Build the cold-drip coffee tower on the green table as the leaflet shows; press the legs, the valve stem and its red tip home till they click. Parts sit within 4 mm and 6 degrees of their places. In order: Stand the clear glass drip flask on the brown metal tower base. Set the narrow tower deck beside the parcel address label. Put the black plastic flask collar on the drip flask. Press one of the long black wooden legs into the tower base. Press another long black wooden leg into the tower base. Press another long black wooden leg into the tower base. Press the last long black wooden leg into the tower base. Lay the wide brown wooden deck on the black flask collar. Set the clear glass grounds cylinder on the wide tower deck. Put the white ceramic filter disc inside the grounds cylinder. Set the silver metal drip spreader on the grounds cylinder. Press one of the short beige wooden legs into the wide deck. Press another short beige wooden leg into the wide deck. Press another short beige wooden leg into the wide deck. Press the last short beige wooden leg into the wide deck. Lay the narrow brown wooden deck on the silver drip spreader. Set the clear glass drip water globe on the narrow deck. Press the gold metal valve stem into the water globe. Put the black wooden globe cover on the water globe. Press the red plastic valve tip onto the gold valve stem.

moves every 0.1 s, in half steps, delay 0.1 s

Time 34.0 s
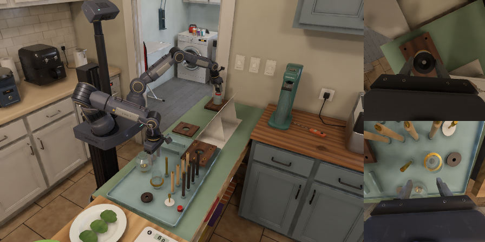C532 R468706488500600500455501411064e394620493 L578707709532593519551500414055e492624667

L496518499500500500500
L496516499
hold
hold
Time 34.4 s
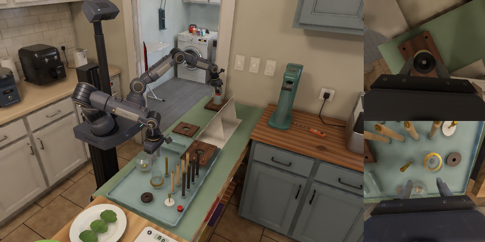C532 R468706488500600500455501411064e394620493 L578711709532593519550500414055e493626667

L498500499
hold
L498500499500500500515
hold
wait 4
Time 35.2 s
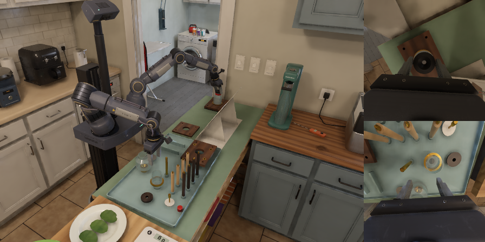C532 R468706488500600500455501411064e394620493 L578711709532593519550500414066e493626667

L498492501
L498474501
L497452497
L495424486501502498500
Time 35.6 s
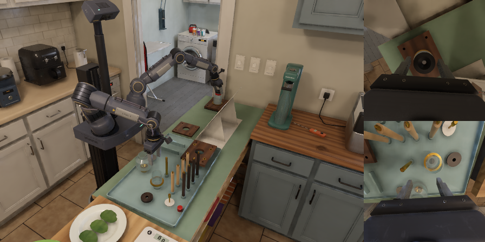C532 R468706488500600500455500411064e394620493 L578710709532593519550500414070e493625667

L490406470501506498466
L482414439500514500500
L475436410500520500500
L473458389501524498500
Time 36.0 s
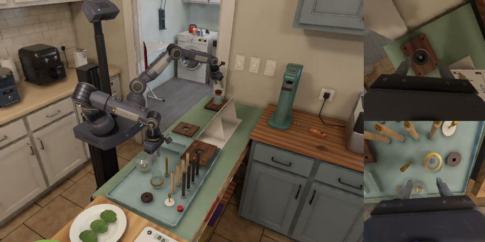C532 R468706489500600500455500411064e394619493 L577694703533593518546500411070e487617664

L470468382501524496500
L468474381501524498500
L468476381501524498500
L470480384501524498500
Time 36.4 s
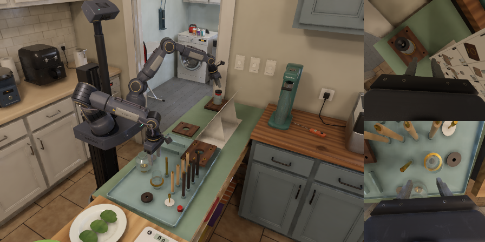C532 R468706488500600500455501411064e394620493 L571687679538592513531500405036e476605658

L470480382501526498500
L468482381501526498500
L470484382499526498500
L469486379499526498500
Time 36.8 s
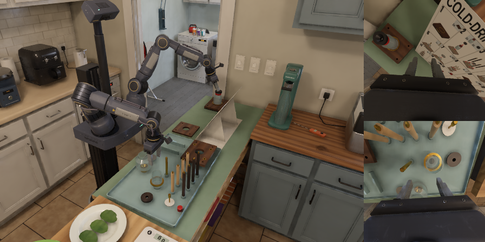C532 R468706488500600500455501411064e394620493 L566683656541591507514501401036e469600655

L468486383501524498500
L467488379501526498500
L469490379499526498500
L468492381499524498500
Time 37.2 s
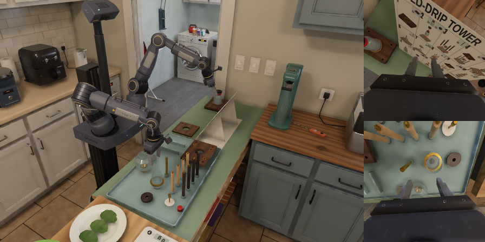C532 R468706488500600500455501411064e394620493 L560680631543590499496501400036e464597651

L468494383499524498500
L468496383499526498500
L468498381499526498500
L469500379499526498500
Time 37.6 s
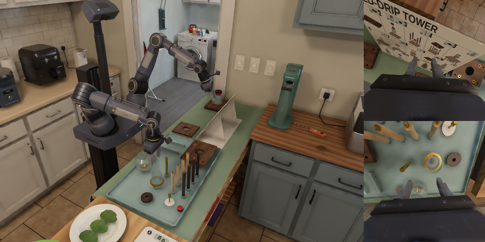C532 R468706488500600500455501411064e394620493 L554679610544590492481501402036e464596646

L468500381499524498500
L466502381499526498500
L468504383499526498500
L468506381499526498500
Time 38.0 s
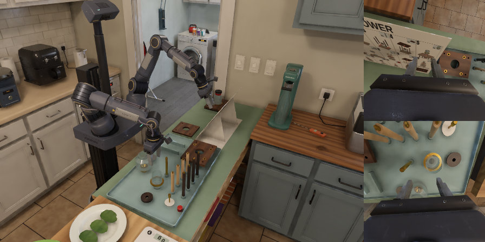C532 R468706488500600500455501411064e394619493 L548679585543589484464501407036e465597637

L468508383499526498500
L466508381497526497500
L468510383497524497500
L466512383496524499500
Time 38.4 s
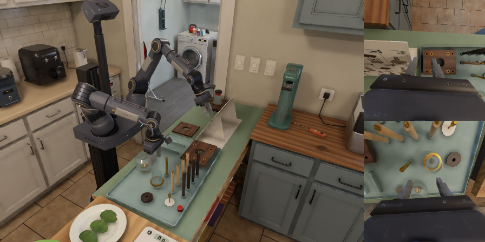C532 R468706488500600500455501411064e394619493 L542681560541588476447501415036e468601626

L466514383498526499500
L469516386497524497500
L469516386497524497500
L467518387497526497500
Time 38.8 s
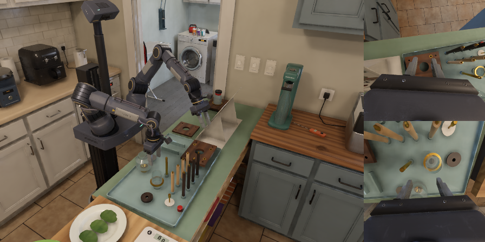C532 R468706488500600500455501411064e394619493 L536684535536588468433500426036e471608613

L467520385497526497500
L469522388497524497500
L469524388496524499500
L474520412496520499500
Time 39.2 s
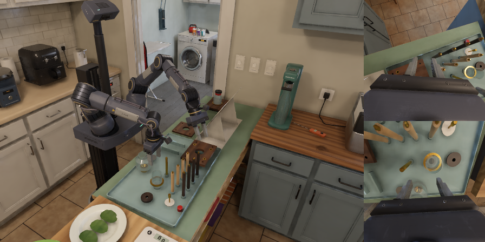C532 R468706488500600500455501411064e394619493 L529689508531586459420501441036e474619599

L480514436498514499500
L490504468
L496500493498502499500
hold
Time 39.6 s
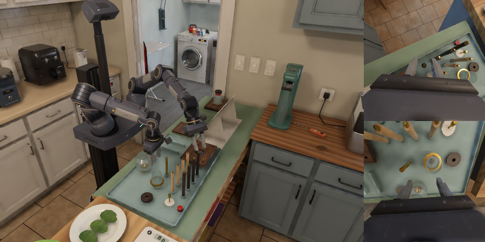C532 R468706488500600501455501411064e394619493 L525693494526586456414500449036e474629589

L499498504
L499502502
L498520506
L497542510498502499500
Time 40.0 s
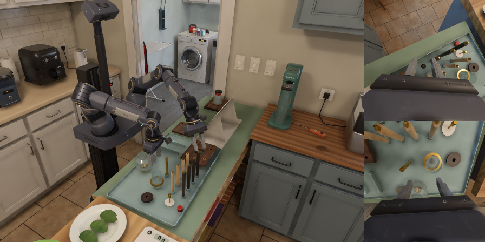C532 R468706488500600501455501411064e394619493 L525693494526585455414500449036e474629589

L498568508
L499582504
L499574504
L499548504
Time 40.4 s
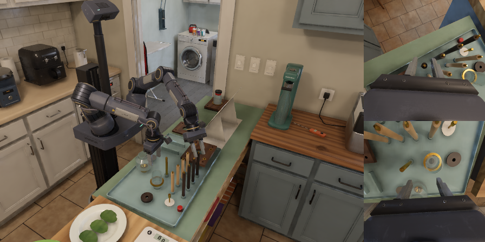C532 R468706488500600501455501411064e394619493 L524703494526585454413500450036e476632589

L499520504
hold
hold
L499498504500500500464
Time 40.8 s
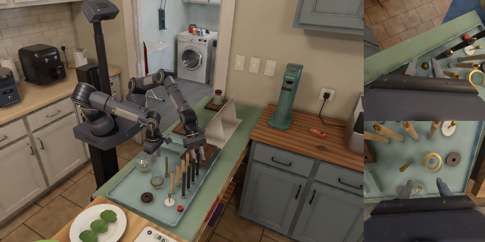C532 R468706488500600501455501411064e394619493 L525712494526585454413500450036e477634588

hold
hold
hold
hold
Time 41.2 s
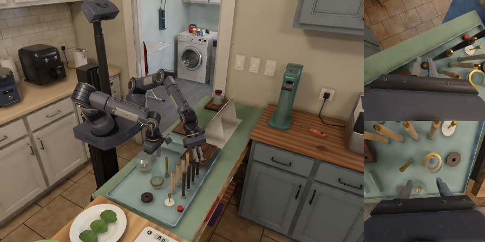C532 R468706488500600501455501411064e394619493 L525712494526585454413500450015e477634588

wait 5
L500498506
hold
hold
hold
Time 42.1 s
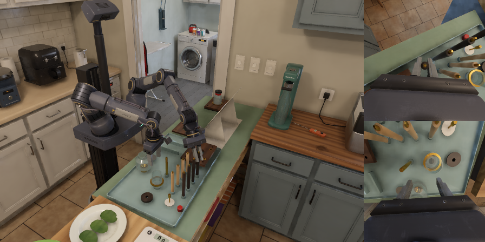C532 R468706488500600501455501411064e394619493 L525712495526585454413499450015e477634588

L501476504
R501498502 L500452508501498498500
R520492495497500495500e510512494 L493428525501492498500
R543484487494502490472e519516493 L487426546502484501500
R573474475492502483500 L482440574500474500500
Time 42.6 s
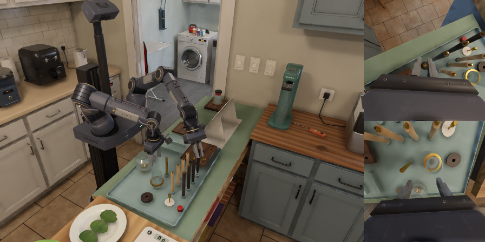C532 R469706488501600500455501411064e395620493 L524705496527585455414500448015e475629590

R596468466489502480500 L480462596500464500500
R608466461485504477500 L480476609500460500500
R613464460484504475500 L484478612502458501500
R611464460484504475500 L488482611502458501500
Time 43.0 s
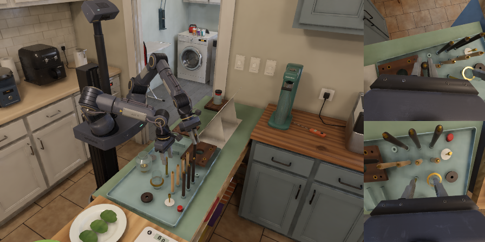C532 R487700481514599493453501412041e403624493 L521695513537585462428500430015e465612599

R608466461486504475500e561534506 L491484609500460500500
R590470469489502480500e552532506 L496486611500458500500
R565478476490502485500e540524507 L501488610502458501500
R534484489 L505488609502458501500
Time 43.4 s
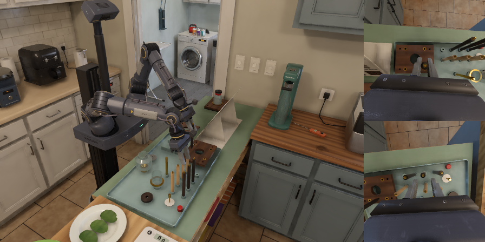C532 R508694473528595485451500413036e414629494 L519692535546585473451500413015e453601607

R511492497 L508492608500460500500
L512494607500460500500
L516496606502458501500
L521498605502458501500
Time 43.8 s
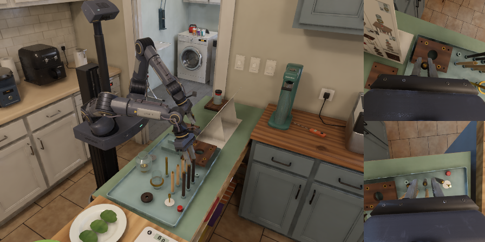C532 R513692471532593482450500413036e417631495 L520690554551585486474499403015e446596613

L523500604500460500500
L529502605500460500500e505494514
L532502602500460500500e512498509
L537506606500458500500e516502502
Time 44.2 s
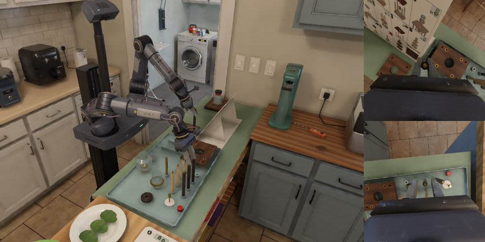C532 R513692471532593482450500413036e417630495 L526690578553585503506499400015e444595616

R499500502 L540508602501460498500e519506497
L543510601502460499500
L544510597502460501500
L538508579500468500500
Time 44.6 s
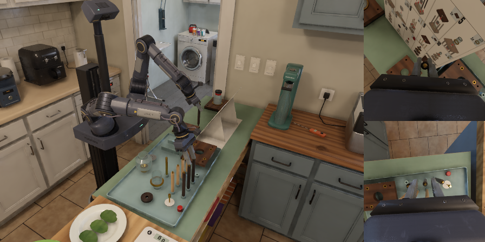C532 R513692471532593482450500413036e417631495 L534692599550585518534500406015e448595616

L532506558498476499500
L516504533
L505500514500496500500
L498498501
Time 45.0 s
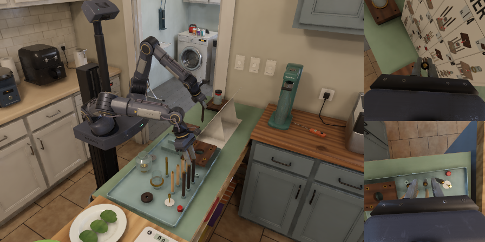C532 R513692471532593482450500413036e417630495 L540694611546585526550500414015e453597616

hold
hold
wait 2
L498500499
hold
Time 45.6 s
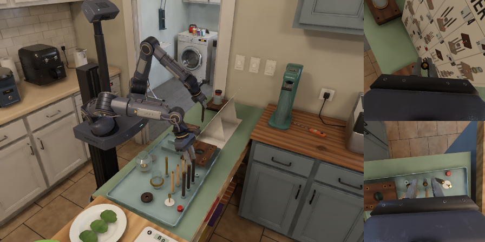C532 R513692471532593482450500413036e417630495 L540694611546585527550500414015e453597616

hold
hold
R498512501
R498528501501500498500
R498550499
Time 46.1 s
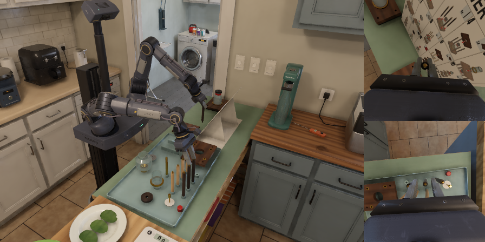C532 R513693471532593482450500413036e417631495 L540694611546585527550500414015e453597616

R498562499
R498568501
R499562504
R499546502
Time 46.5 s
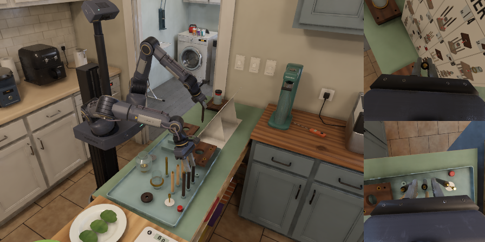C532 R513705471532593482450500413036e418634493 L540694611546585527550500414015e453597616

R498530501
R498512501
hold
hold
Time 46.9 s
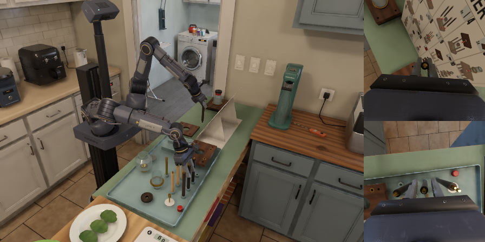C532 R513713471532593482450500413036e419637492 L540694611546585527550500414015e453597616

R499496502500500500465
hold
hold
R498498501
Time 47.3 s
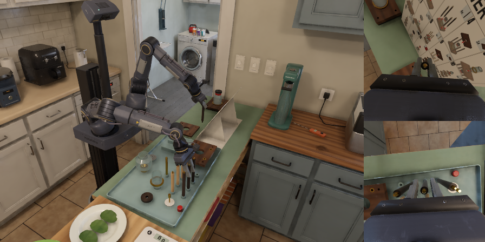C532 R513712471532593482450500413024e419637493 L540694611546585527550500414015e453597616

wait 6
R498498501
hold
hold
R498476501e496500499 L489498487
R498450501 L478500467
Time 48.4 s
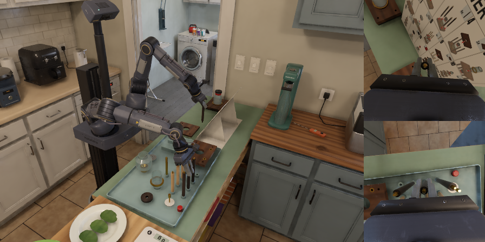C532 R513712471532593482450501413015e419637492 L540694611546585527550500414015e453597616

R497418503 L464500442
R497398510500498500500 L456502428
R496386528500492500500 L460502433
R492390545500488500500 L469502454
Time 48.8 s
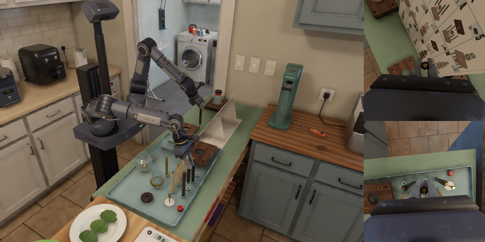C532 R512701471532593482450500413015e416632494 L536694603546585527550500414015e449598611

R490398568500482500500e480458519 L483500479
R487410584500478500500e479462517 L493498494500500500500
R486424596500474500500
R483438605500472500500
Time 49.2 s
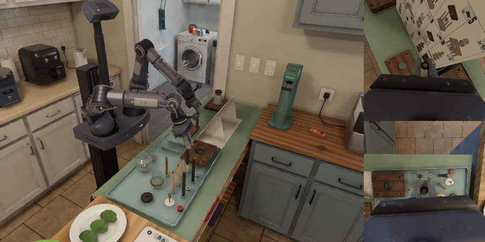C532 R511678484535593486461500408015e412622498 L530694594546585527550500414015e446599607

R483458616500470500500 L499500502
R480480619499468502500
R482506619499468502500
R483524616500468500500e497496503
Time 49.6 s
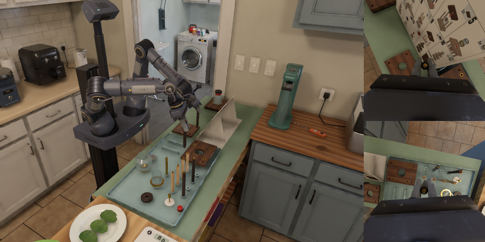C532 R507669506537593493481500402015e407615503 L531695594546585527551500414015e446599607

R485534591502474501500
R487532563502482501500
R492518535
hold
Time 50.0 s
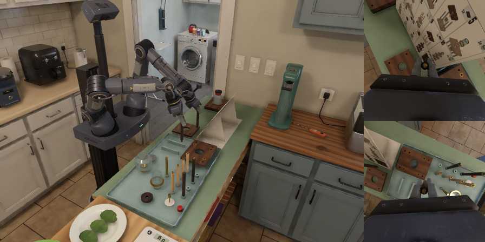C532 R504675524537593500499500400015e407614503 L531695594546585527550500414015e446599607

hold
hold
hold
hold
B500504500
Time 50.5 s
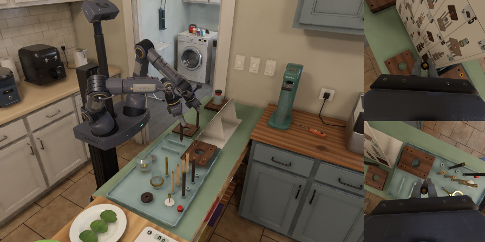C532 R504675526537593500500500400015e407614504 L531695594546585527550500414015e446599607

B500512500
B500522500
B500531500
B500540500
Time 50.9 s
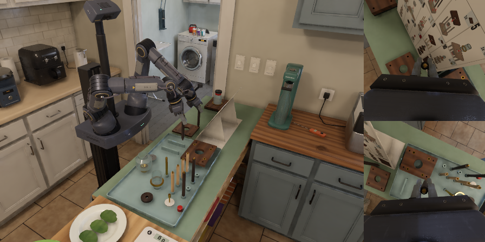C532 R507675531537593501500500400015e410614507 L533694599546585527550500414015e448599611

B500547500
B500554500
B500560501
B499566501
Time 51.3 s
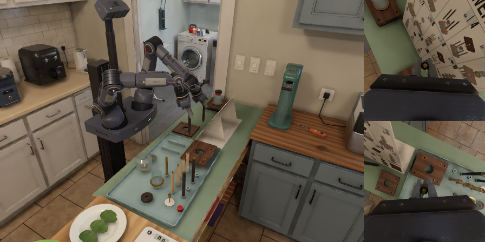C532 R515675546537593500500500400015e419614524 L542695614546585527551500414015e458599627

B499569500
B500573500
B500575500
R501500504 B500574501
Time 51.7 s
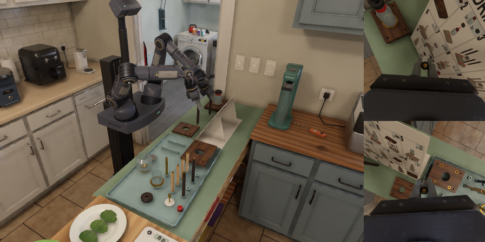C532 R531675574537593500500500400015e433614548 L557694642546585527551500414015e471599652

B500574501
B500572501
B500568500
B500565500
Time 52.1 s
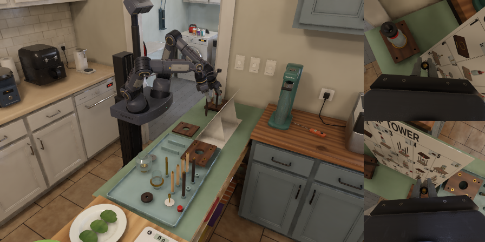C532 R546675600537593500501500400015e448614574 L573695668546585527551500414015e486599678

B500560500
B500554500
B500546500
B500538500
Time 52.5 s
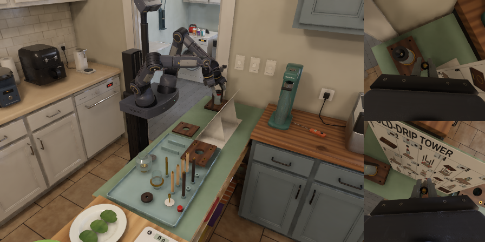C532 R558675621537593500501500400015e460614596 L584695689546585527551500414015e499599699

B499529501
B499521500
B500512500
hold
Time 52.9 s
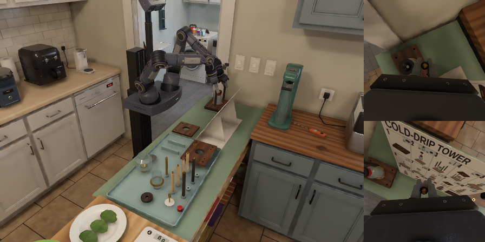C532 R563675631537593500501500400015e466614607 L590695699546585527551500414015e505599711

hold
hold
hold
hold
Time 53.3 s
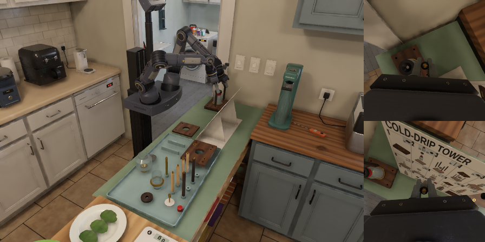C532 R563675631537593501501500400015e467614608 L590695699546585527551500414015e505599712

R499498502
hold
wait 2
L506486516
L515476535
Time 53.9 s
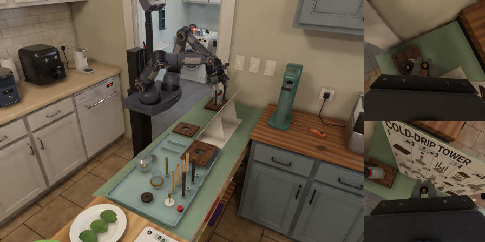C532 R563675631537593500501500400015e467614608 L590694699546585527551500414015e505599712

L529476562
L536488580
L539518585
L535546576
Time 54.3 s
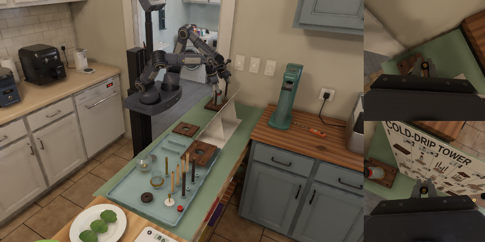C532 R563675631537593500501500400015e467614608 L596691712546585527551500414015e508597719

L522556550
L510550525
L500528508
hold
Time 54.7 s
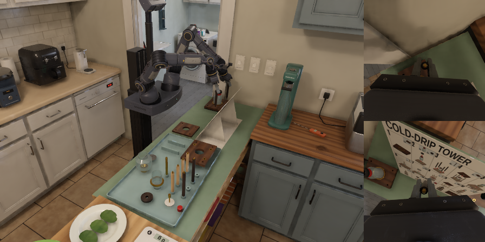C532 R564675631537593500501500400015e467614608 L600702721546585527551500414015e515600718

hold
hold
L498510499
L501522498500502500500
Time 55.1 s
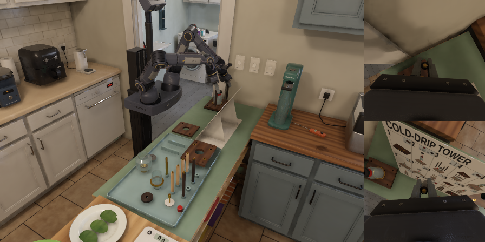C532 R563675631537593500501500400015e467614608 L600702721546585527551500414015e516600717

L500526500
L499524502
L498520501
L498514499498500499500
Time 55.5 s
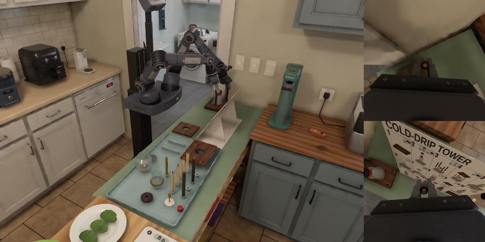C532 R564675631537593500501500400015e467614608 L601708721546585527550500413015e518602715

L498508499
hold
hold
hold
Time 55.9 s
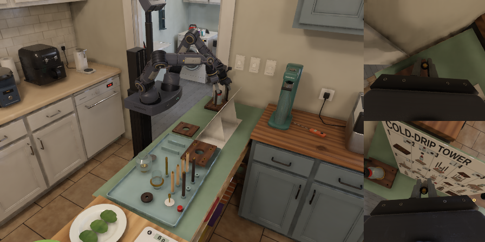C532 R564675631537593500501500400015e467614608 L601709721546585527550500413015e519603713

L498506501
L498512501
L499516502
L501518502
L503520505
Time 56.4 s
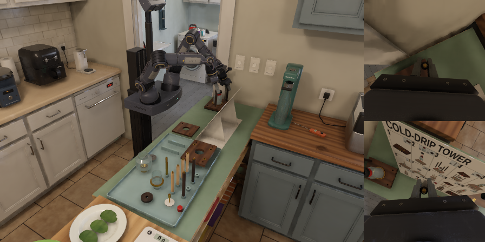C532 R563675631537593500501500400015e467614608 L601710721546585527550500413015e520604712

L501516504
L499508502
L498498501
hold
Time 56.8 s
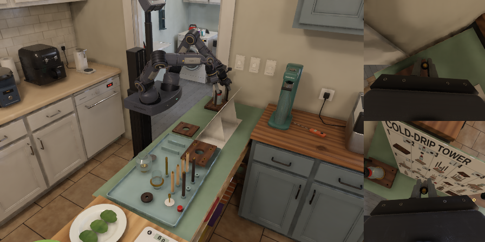C532 R563676631537593500501500400015e467615608 L601711721546585527550500413015e520604712

L496496501
hold
L498496501499500502500
hold
